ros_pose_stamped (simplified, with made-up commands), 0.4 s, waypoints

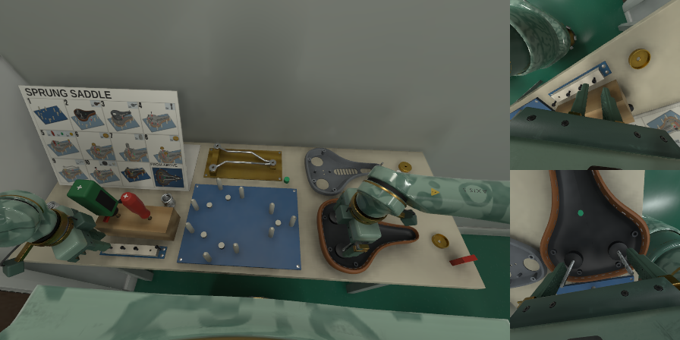R 326 -208 61, 0 3 -100, -100 -5 0, 110. L 257 396 59, 10 -10 -99, 70 71 0, 24. Base. Camera 123 5 616, 56 4 -83, 6 -100 0
right_pose: {position: {x: 0.3258, y: -0.2082, z: 0.0612}, orientation: {x: -0.725, y: 0.689, z: 0.010, w: 0.012}}
right_gripper: {position: 0.1100}
left_pose: {position: {x: 0.2570, y: 0.3962, z: 0.0594}, orientation: {x: 0.378, y: 0.923, z: -0.028, w: 0.068}}
left_gripper: {position: 0.0241}
base: {forward: 0.0000, left: 0.0000, turn_left: 0.000}

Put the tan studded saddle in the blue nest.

right_pose: {position: {x: 0.3257, y: -0.2082, z: 0.0615}, orientation: {x: -0.725, y: 0.689, z: 0.010, w: 0.013}}
right_gripper: {position: 0.0840}
left_pose: {position: {x: 0.2570, y: 0.3961, z: 0.0595}, orientation: {x: 0.375, y: 0.924, z: -0.027, w: 0.068}}
base: {forward: -0.0002, left: 0.0003, turn_left: 0.000}
